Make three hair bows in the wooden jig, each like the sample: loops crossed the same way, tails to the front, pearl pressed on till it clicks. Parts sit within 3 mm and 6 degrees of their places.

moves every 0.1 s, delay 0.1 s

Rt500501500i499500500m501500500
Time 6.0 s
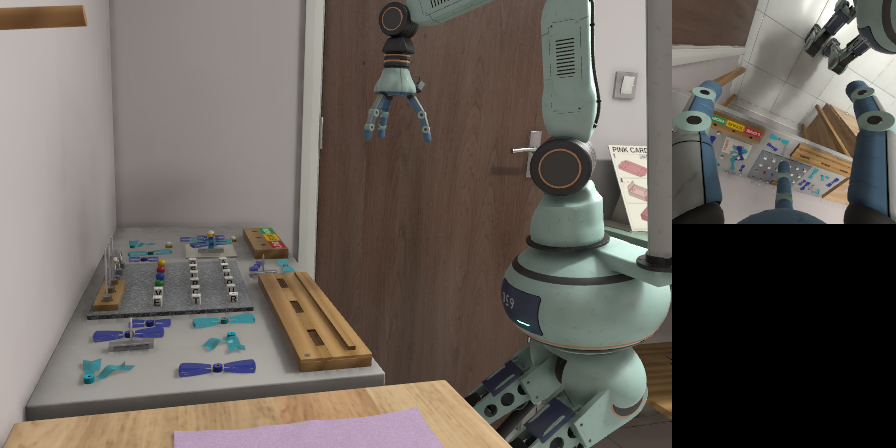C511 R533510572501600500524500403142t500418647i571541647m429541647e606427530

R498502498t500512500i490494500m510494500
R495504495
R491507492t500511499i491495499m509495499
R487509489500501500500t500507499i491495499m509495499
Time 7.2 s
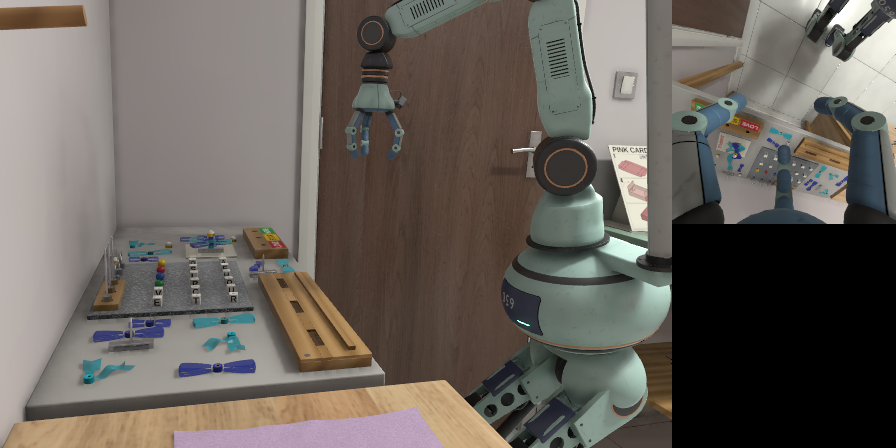C511 R519520559501600500519500402080t500446646i539522647m461522647e597428534

R486511488500502500500t500510500i490494500m510494500
R486511487500502500500t500512500i490494500m510494500
R486511487500502500500t500512500i489494500m511494500
R486511487500502501500t500512500i489494500m511494500
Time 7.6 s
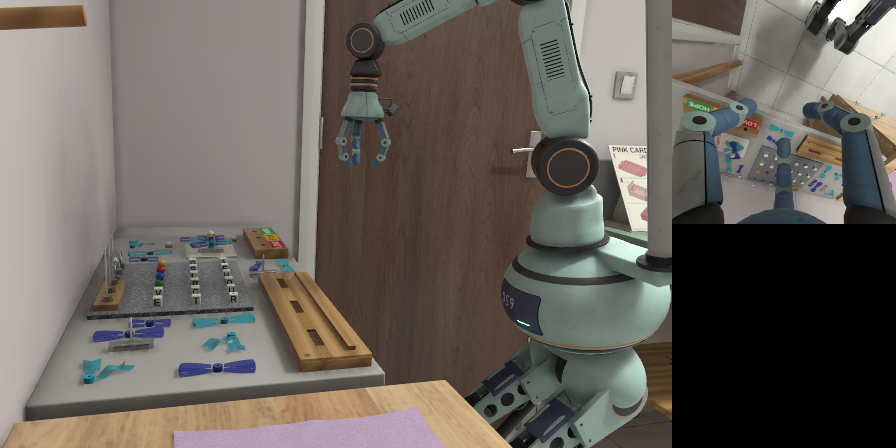C511 R513525554501600500517500401054t500459647i527516647m473516647e592430535

R486510488500502501500t500512500i495497500m505497500
R486510488499502500500t500512500i495497500m505497500
R486511487499502500500t500512500
R486511487500502501500t500504499i491495497m509495497
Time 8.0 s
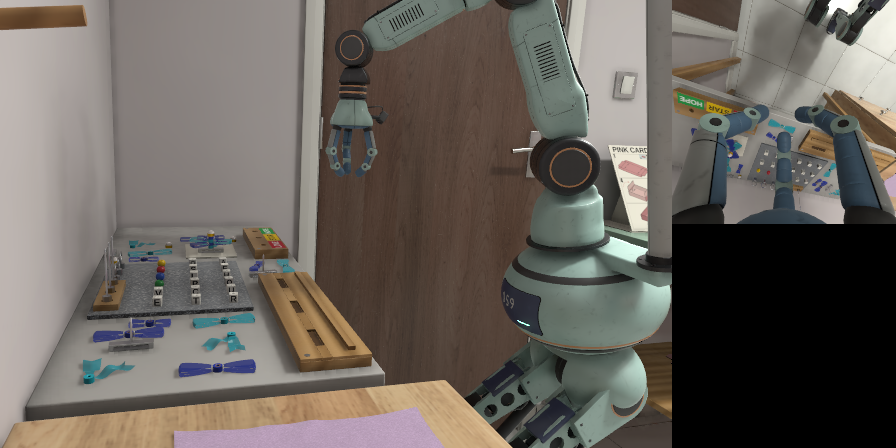C511 R507530548501600500513500401031t500474647i519511647m481511647e586432535

R486511487500502501500t500515493i477487487m523487487
R486511488500502500500t500506498i493496497m507496497
R486510488500502500500t500513495i488493493m512493493
R486510488500502500500t500494504i511507506m489507506
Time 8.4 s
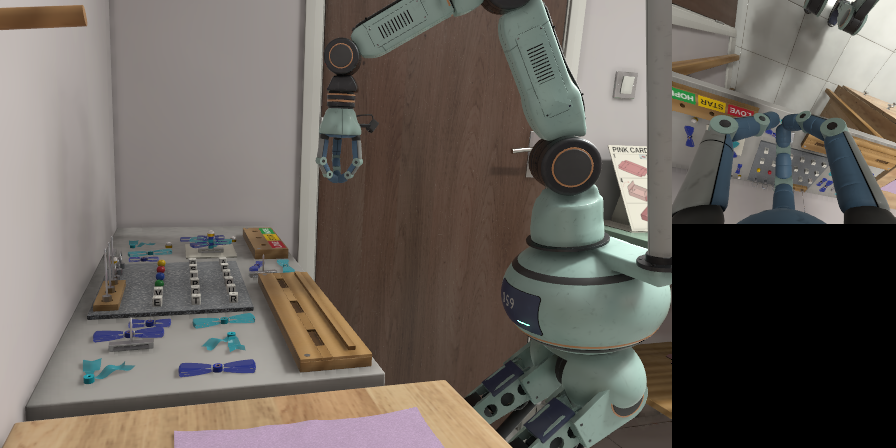C511 R501535542501600500510500401004t500486643i507503642m493503642e580434534

R486510487500502501500
R486511487500502501500t500492504
R486511487499503500500
R486511488
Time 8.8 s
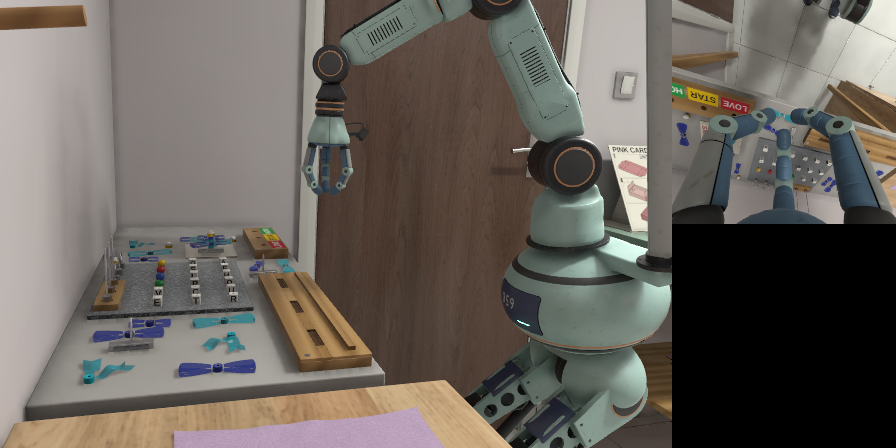C511 R495539537500600500507500400022t500480646i516509646m484509646e574437533

R486511487500502500500
R486511487500502501500
R486511487500502501500
R486511488500502500500
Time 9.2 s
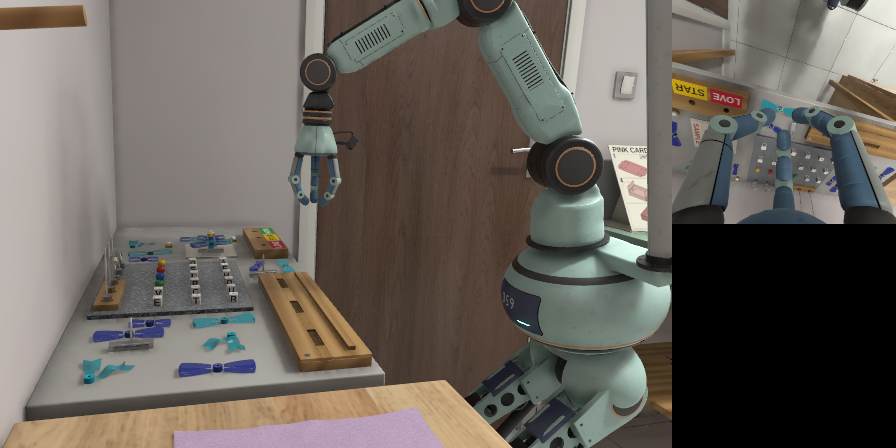C511 R489544531500600500504500400024t500480647i517509647m483509647e568441532

R485510488500502500500
R486511487500502500500
R486511487500502501500
R486510488500502501500
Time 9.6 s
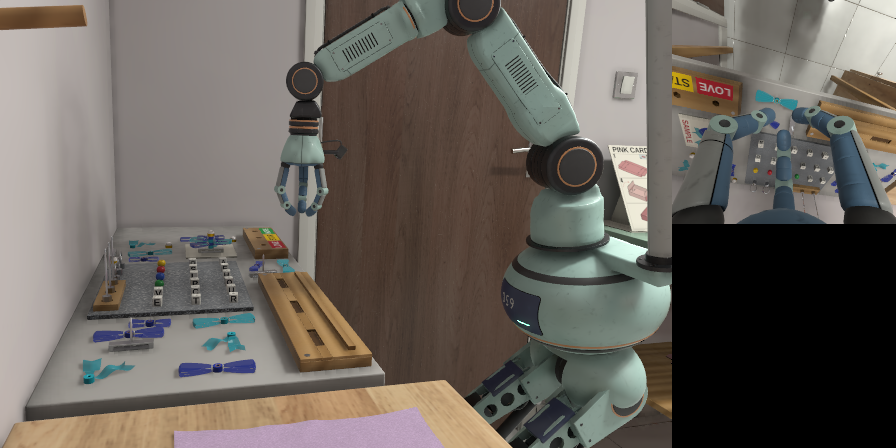C511 R483549525501600500501500400024t500480647i517509647m483509647e561446530

R486510488499502500500
R486511487499502500500
R486511487
R486511487500501501500
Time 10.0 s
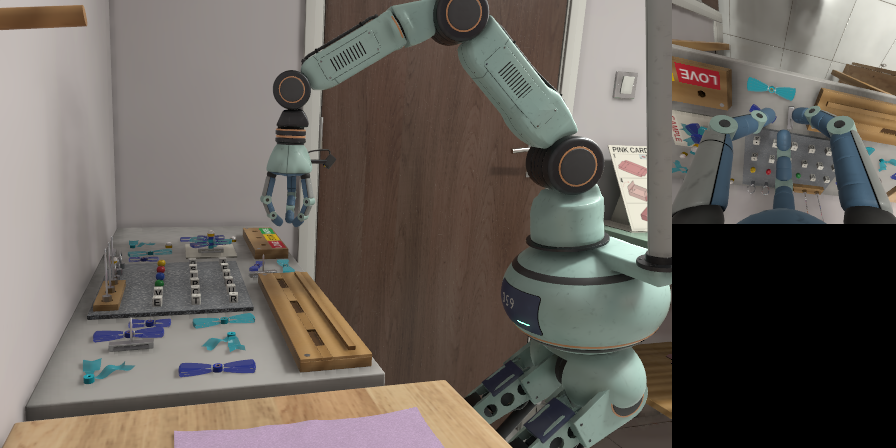C511 R477553520501600500498500400024t500480647i517509647m483509647e555451528

R486511488500502501500
R486511488
R487512488500501500500
R487513488500501500500
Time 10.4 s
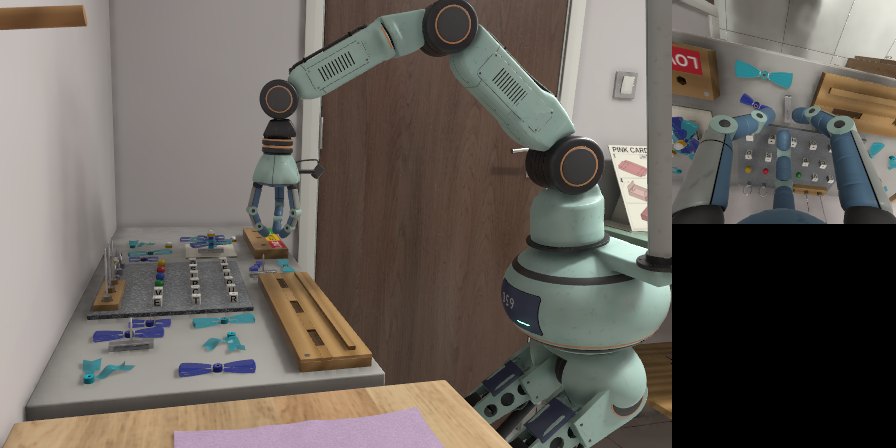C511 R472558514500600500496500400024t500480647i517509647m483509647e550457525

R489515490
R493517494
R496515497
R498510499
